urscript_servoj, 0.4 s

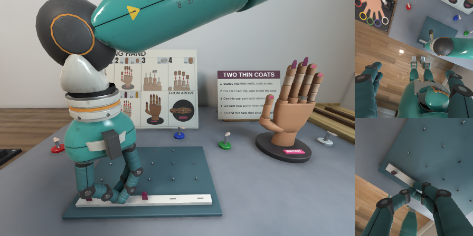R joints 100 32 -94 101 -94 69 -21, 402 4 39, 0 0 -100, 36 -93 0, 0, tips 0 -4 145, 12 6 146, -12 3 146. L joints 126 63 -67 110 -55 103 -9, 353 113 405, 0 0 -100, 0 -100 0, 126, tips 0 75 145, 12 -74 147, -12 -74 147. Torso joints 460. Base. Head -20 24. Camera 194 -31 260, 86 -31 -41, -34 -94 0
servoj([1.7494, 0.5652, -1.6466, 1.7549, -1.6411, 1.1988, -0.3690]) # right
rq_move(255) # right
set_thumb([0.000, -0.004, 0.145]) # right
set_index([0.012, 0.006, 0.146]) # right
set_middle([-0.012, 0.003, 0.146]) # right
servoj([2.1945, 1.1007, -1.1616, 1.9162, -0.9683, 1.7979, -0.1571]) # left
rq_move(0) # left
set_thumb([0.000, 0.075, 0.145]) # left
set_index([0.012, -0.074, 0.147]) # left
set_middle([-0.012, -0.074, 0.147]) # left
set_torso([0.460])
set_base([0.000, 0.000, 0.0000])
set_head([-0.3474, 0.4179])

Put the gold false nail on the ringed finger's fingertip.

servoj([1.7803, 0.6462, -1.6284, 1.8311, -1.6175, 1.2226, -0.3743]) # right
set_thumb([0.000, 0.004, 0.141]) # right
set_index([0.012, 0.001, 0.144]) # right
set_middle([-0.012, -0.003, 0.144]) # right
servoj([2.1951, 1.0993, -1.1619, 1.9159, -0.9682, 1.7978, -0.1560]) # left
set_base([0.000, 0.000, -0.0002])
set_head([-0.3488, 0.4175])
